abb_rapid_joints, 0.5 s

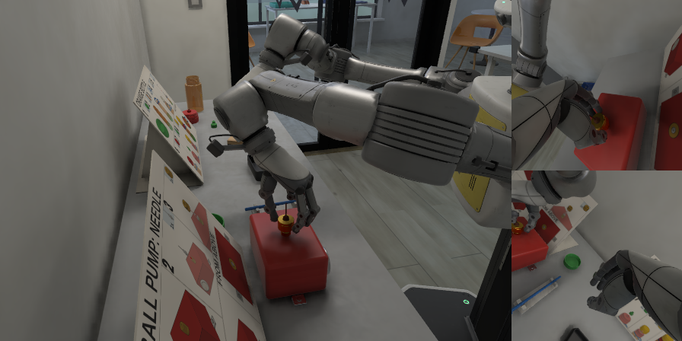R joints 87 42 -52 106 76 -81 41, 651 9 203, 0 0 -100, 76 64 0, 22, tips 15 32 134, 25 69 136, 6 70 135, -11 44 71. L joints 105 62 -92 100 134 -112 -141, 541 279 119, 0 0 -100, 94 -34 0, 35, tips 14 -25 134, 25 -75 136, 7 -76 136, -11 -43 71. Torso joints 519. Base. Camera 490 853 546, 16 -86 -48, -99 -17 -3
T_ROB_R: MoveAbsJ [87.3,41.8,-51.9,105.5,75.5,-81.2,41.3], vmax, fine, tool0;
T_ROB_R: g_MoveTo 21.6;
T_ROB_R: Set_thumb [15.5,31.8,134.2];
T_ROB_R: Set_index [25.2,69.3,135.7];
T_ROB_R: Set_middle [6.5,69.9,135.4];
T_ROB_R: Set_ring [-10.9,43.7,71.4];
T_ROB_L: MoveAbsJ [105.3,62.0,-91.8,99.9,134.1,-112.5,-141.1], vmax, fine, tool0;
T_ROB_L: g_MoveTo 35.1;
T_ROB_L: Set_thumb [14.3,-24.6,134.0];
T_ROB_L: Set_index [25.4,-75.4,135.8];
T_ROB_L: Set_middle [6.5,-76.4,135.6];
T_ROB_L: Set_ring [-11.0,-43.2,71.3];
Set_torso [519.3];
Set_base [0.0,0.0,0.0];

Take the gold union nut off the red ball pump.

T_ROB_R: MoveAbsJ [87.2,41.8,-52.0,105.6,75.4,-81.2,41.3], vmax, fine, tool0;
T_ROB_R: g_MoveTo 21.8;
T_ROB_R: Set_thumb [15.0,31.6,134.2];
T_ROB_R: Set_index [25.2,69.5,135.7];
T_ROB_R: Set_middle [6.5,70.0,135.5];
T_ROB_R: Set_ring [-10.9,43.7,71.5];
T_ROB_L: MoveAbsJ [105.6,66.2,-94.5,94.6,144.8,-101.7,-117.0], vmax, fine, tool0;
T_ROB_L: g_MoveTo 10.0;
T_ROB_L: Set_thumb [15.8,-35.7,132.6];
T_ROB_L: Set_index [25.2,-64.9,134.6];
T_ROB_L: Set_middle [6.6,-67.8,134.4];
T_ROB_L: Set_ring [-11.0,-43.2,70.3];
Set_torso [520.1];
